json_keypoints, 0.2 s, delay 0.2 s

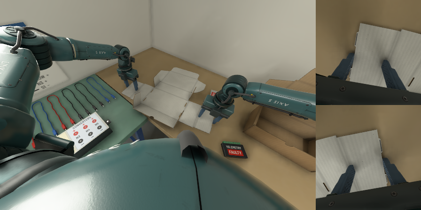R 425 -153 15, 1 6 -100, -27 -96 -6, 61. L 549 296 14, -1 -5 -100, -26 -96 6, 61. Base. Head 14 52. Camera 102 18 459, 60 15 -78, 24 -97 0
{"right": {"points": [423.8, -160.4, 134.4, 436.0, -114.0, 17.1, 413.9, -191.9, 12.1]}, "left": {"points": [550.8, 302.9, 134.1, 538.3, 257.5, 16.5, 559.7, 335.3, 12.0]}, "base": [0.0, 0.0, 0.000], "head": [0.242, 0.900]}

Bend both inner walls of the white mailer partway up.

{"right": {"points": [426.1, -153.4, 155.8, 438.4, -105.9, 39.2, 416.9, -182.5, 33.1]}, "left": {"points": [549.1, 295.4, 154.6, 536.2, 249.2, 37.6, 557.3, 325.7, 32.1]}, "base": [-0.1, 0.2, 0.000]}
